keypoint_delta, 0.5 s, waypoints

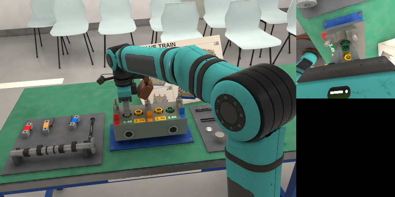R -111 595 869, 0 100 0, -10 0 99, 25. Camera 1500, -3 53 85, 100 5 0

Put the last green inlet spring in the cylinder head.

R500508500502500487499500513
